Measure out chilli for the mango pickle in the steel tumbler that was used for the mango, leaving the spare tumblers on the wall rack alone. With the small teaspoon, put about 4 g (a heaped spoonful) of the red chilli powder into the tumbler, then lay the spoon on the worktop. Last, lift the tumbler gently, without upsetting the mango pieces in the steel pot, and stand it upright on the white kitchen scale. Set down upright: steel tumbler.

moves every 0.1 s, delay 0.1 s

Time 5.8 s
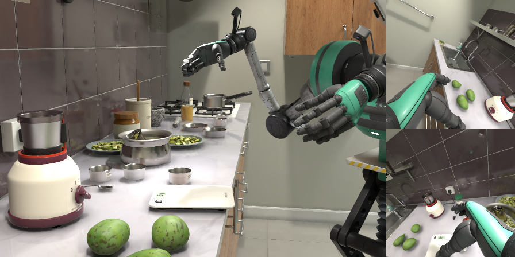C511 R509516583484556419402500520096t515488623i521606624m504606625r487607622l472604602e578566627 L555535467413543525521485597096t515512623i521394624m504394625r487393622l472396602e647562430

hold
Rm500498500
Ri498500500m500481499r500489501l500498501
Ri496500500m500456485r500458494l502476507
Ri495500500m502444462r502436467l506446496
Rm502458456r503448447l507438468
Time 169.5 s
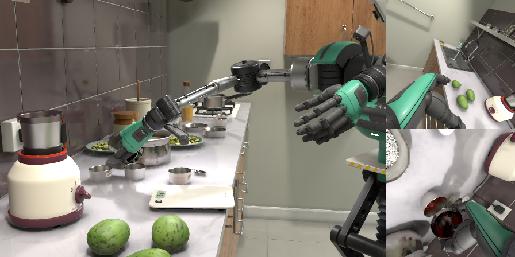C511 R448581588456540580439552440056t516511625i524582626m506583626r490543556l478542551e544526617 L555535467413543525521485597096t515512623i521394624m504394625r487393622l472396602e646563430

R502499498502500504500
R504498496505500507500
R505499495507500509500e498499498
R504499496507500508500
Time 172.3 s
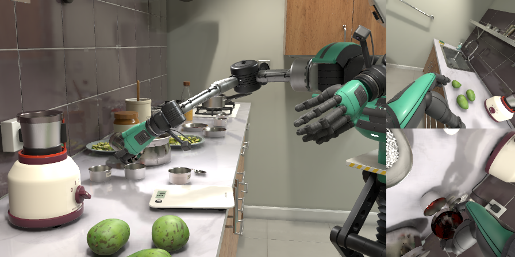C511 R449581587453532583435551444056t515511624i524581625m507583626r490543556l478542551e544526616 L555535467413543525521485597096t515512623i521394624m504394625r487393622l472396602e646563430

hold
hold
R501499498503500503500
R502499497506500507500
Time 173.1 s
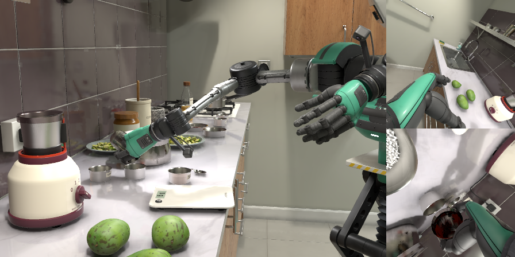C511 R450580586451520585430548448056t515511624i524581625m507583626r490543556l478542551e543527615 L555535467414543525521485597096t515512623i521394624m504394625r487393622l472396602e646563430

R497498504494500493500
R499499501
hold
hold
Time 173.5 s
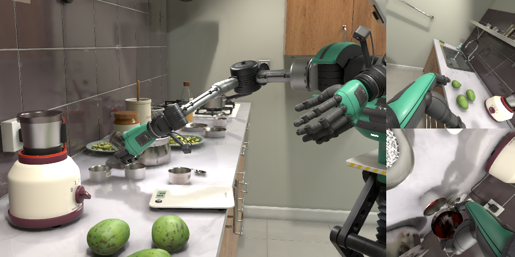C511 R449581587452528583433550445056t515511624i524581625m507583626r490543556l478542551e544527616 L555535467413543525521485597096t515512623i521394624m504394625r487393622l472396602e646563430

hold
hold
Rt503524497m499489498
R500499500
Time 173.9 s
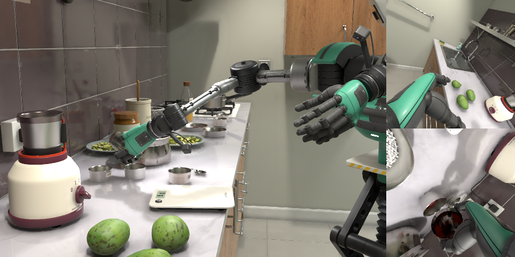C511 R449581587452528583433550445056t515511624i524581625m507583626r490543556l478542551e544527616 L555535467413543525521485597096t515512623i521394624m504394625r487393622l472396602e646563430

hold
hold
hold
hold
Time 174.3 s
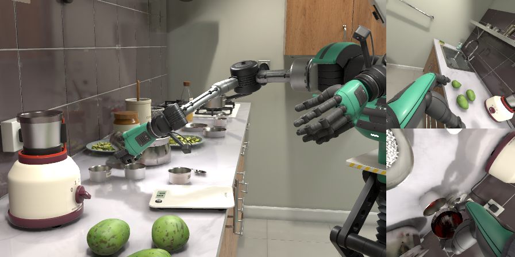C511 R449581587452528583433550445056t516511624i524582625m506583626r490543556l478542551e543527616 L555535467413543525521485597096t515512623i521394624m504394625r487393622l472396602e646563430

hold
R502500499503500502500
R503500498505500505500
R504500496507500508500
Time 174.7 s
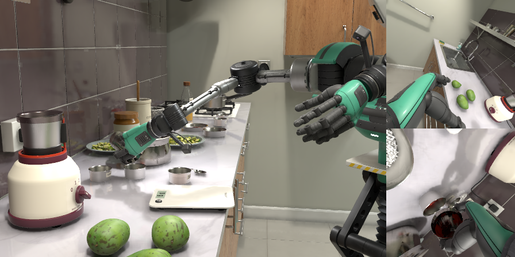C511 R449580587452526584433550446056t516511624i524582625m506583626r490543556l478542551e543527616 L555535467413543525521485597096t515512623i521394624m504394625r487393622l472396602e646563430

R504499496507500509500
R504500497505499506500
R502500499
R498499502497500496500
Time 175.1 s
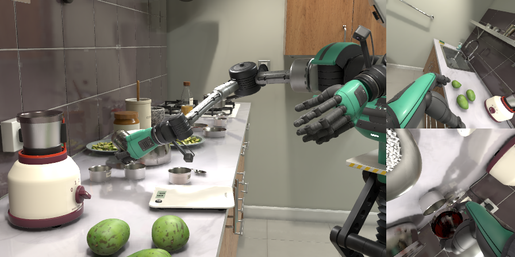C511 R451580586449514585428547449056t516511624i524582625m506583626r490543556l478542551e543528615 L555535467414543525521485597096t515512623i521394624m504394625r487393622l472396602e646563430

R496499504494501492500
R497498504494501493500t500524496
hold
hold
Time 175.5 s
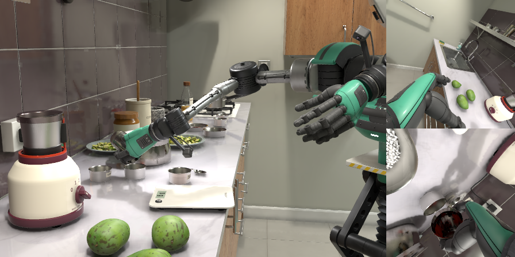C511 R449580587451522584431550447056t516511624i524582625m506583626r490543556l478542551e543527616 L555535467413543525521485597096t515512623i521394624m504394625r487393622l472396602e646563430

hold
hold
R500500500
hold
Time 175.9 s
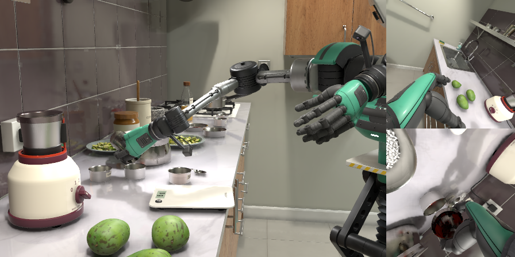C511 R450580587451523584432550447056t515511624i524582625m506583626r490543556l478542551e543527616 L555535467413543525521485597096t515512623i521394624m504394625r487393622l472396602e646563430

hold
R500499500501503501500
R501499500501508502500
R501499500502511503500
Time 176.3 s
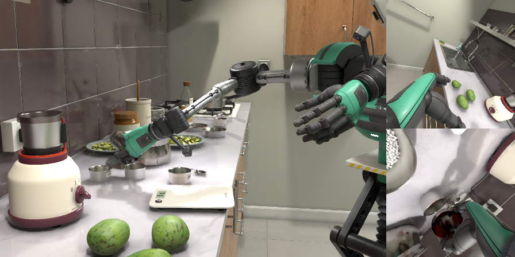C511 R449581587452523585431550448056t515511624i524582625m506583626r490543556l478542551e543527615 L555535467413543525521485597096t515512623i521394624m504394625r487393622l472396602e646563430

R501500500502512502500
R501499500503513503500
R502499499503513503500
R503499498505509505500e492502483
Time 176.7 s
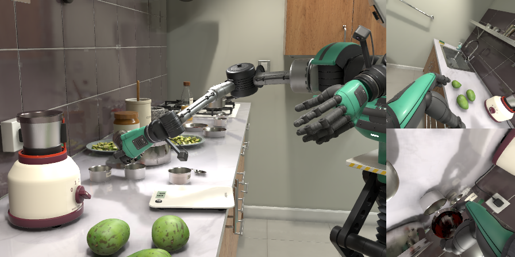C511 R450581587466519592422549461056t515511624i524582625m506583626r490543556l478542551e539529609 L555535467413543525521485597096t515512623i521394624m504394625r487393622l472396602e645563430

R503499496508504506500
R501499498504501503500
R499500502496500497500
R498499504493500495500
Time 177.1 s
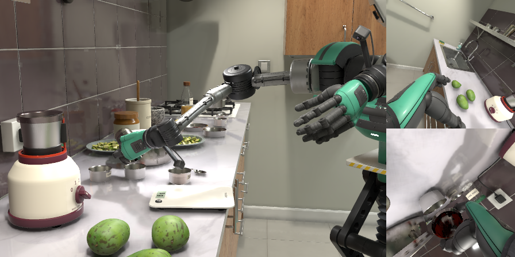C511 R451580586473511596416546471056t515511624i524582625m506583626r490543556l478542551e537530603 L555535467413543525521485597096t515512623i521394624m504394625r487393622l472396602e646563430

hold
hold
hold
hold
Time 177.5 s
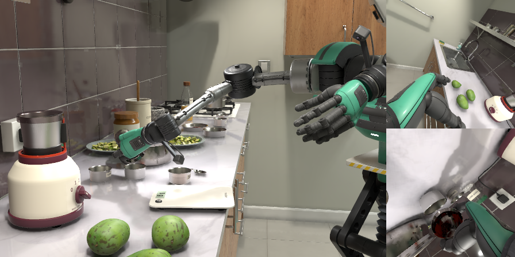C511 R451580587474518595418548468056t515511624i524582625m506583626r490543556l478542551e538529605 L555535468413543525521485597096t515512623i521394624m504394625r487393622l472396602e646563430

hold
hold
R502499499502500502500
R503499498506500504500
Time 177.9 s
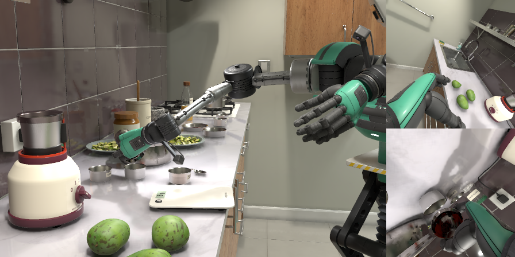C511 R451580587474517595418548468056t515511624i524582625m506583626r490543556l478542551e538529605 L555535467413543525521485597096t515512623i521394624m504394625r487393622l472396602e646563430

R504500496509500506500
R503500496508500505500
R500500499501500500500
R498499503493500495500
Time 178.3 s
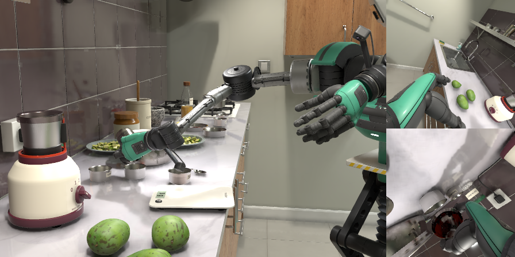C511 R452580586473507596415545473056t515511624i524582625m506583626r490543556l478542551e537530603 L555535467414543525521485597096t515512623i521394624m504394625r487393622l472396602e646563430

R498498505492500495500
hold
hold
hold
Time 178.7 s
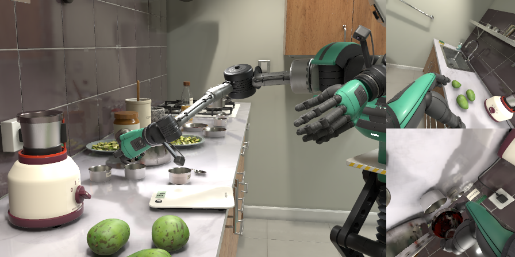C511 R451580587473515595418548469056t515511624i524582625m506583626r490543556l478542551e538529605 L555535468413543525521485597096t515512623i521394624m504394625r487393622l472396602e646563430

hold
R500500500
hold
Rt501525496i499486498m500486497
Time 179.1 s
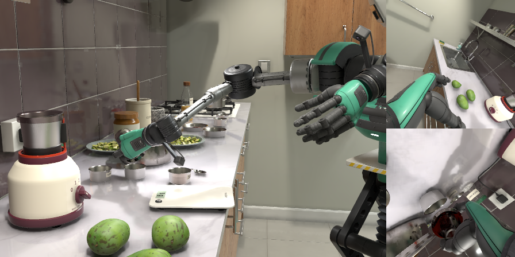C511 R451580587473515595418548469056t515511624i524582625m506583626r490543556l478542551e538529605 L555535467413543525521485597096t515512623i521394624m504394625r487393622l472396602e646563430

hold
hold
hold
hold
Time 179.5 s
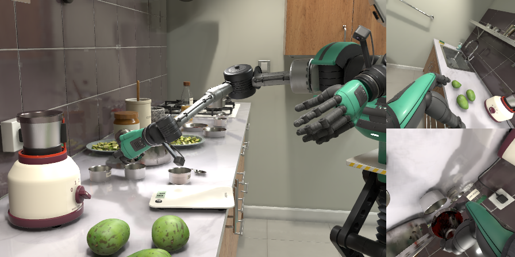C511 R451580587473515595418548469056t515511624i524581625m506583626r490543556l478542551e538529605 L555535467413543525521485597096t515512623i521394624m504394625r487393622l472396602e646563430

hold
hold
hold
R501499499502500501500
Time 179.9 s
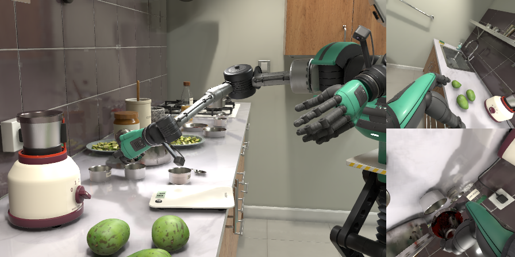C511 R451580587473515595418548469056t515511624i524581625m506583626r490543556l478542551e538529605 L555535467413543525521485597096t515512623i521394624m504394625r487393622l472396602e646563430

R501500498504500502500
R502500497506500504500
R502500497507500505500
R501500499501500501500
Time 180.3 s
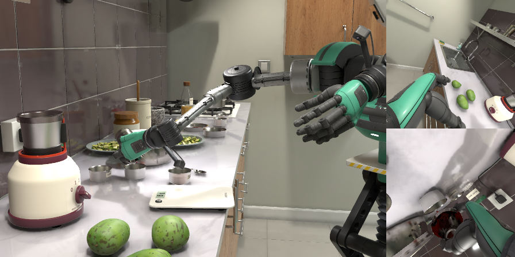C511 R452580586473507596415546473056t515511624i524581625m506583626r490543556l478542551e537531603 L555535467413543525521485597096t515512623i521394624m504394625r487393622l472396602e646563430

R498499503493501495500
R498498505492501495500
R499498502
hold
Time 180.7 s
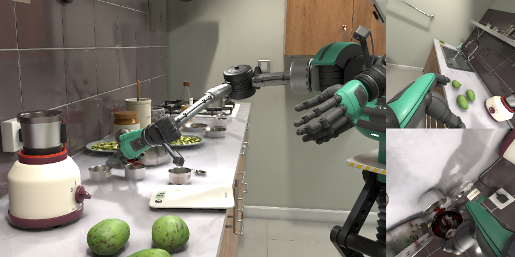C511 R451580587474515595417548470056t515511624i524581625m506583625r490543556l478542551e537530604 L555535467413543525521485597096t515512623i521394624m504394625r487393622l472396602e646563430

hold
hold
hold
hold
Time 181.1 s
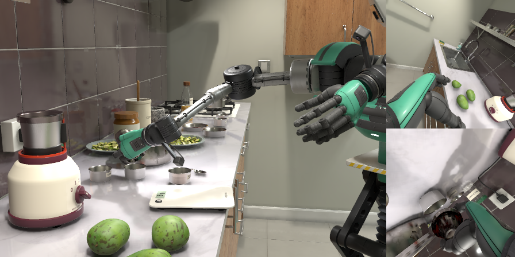C511 R451580587474515595417548470056t515511624i524581625m506583625r490543556l478542551e537530604 L555535467413543525521485597096t515512623i521394624m504394625r487393622l472396602e646563430

hold
hold
hold
R500500501497500498500
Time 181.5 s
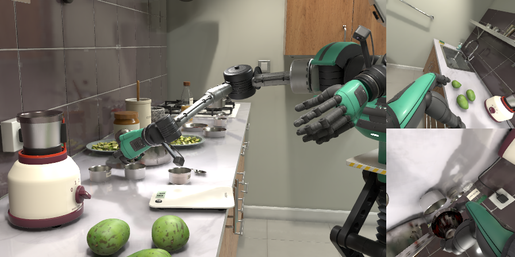C511 R451580587474515595417548470056t515511624i524581625m506583625r490543556l478542551e537530604 L555535467413543525521485597096t515512623i521394624m504394625r487393622l472396602e646563430

R499499503494499496500
R497499505490499493500
R497499506488500491500e503492507
R496499507485501490500
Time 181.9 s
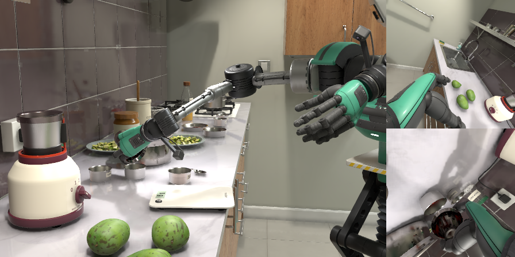C511 R450581588475526593421550464056t515511624i524581625m506583625r490543556l478542551e538529606 L555535467413543525521485597096t515512623i521394624m504394625r487393622l472396602e646563430

R497497507484501490500
R499495505483502491500
R501491503482503492500
R504487499481504494500
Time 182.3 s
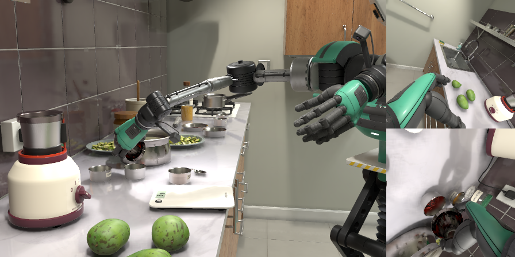C511 R450580590482549585427551455056t515511624i524581625m506583625r490543556l478542551e540526610 L555535467414543525521485597096t515512623i521394624m504394625r487393622l472396602e646562430

R507485496481505495500
R511485492481506495500
R514486489481506495500
R515488486481506496500
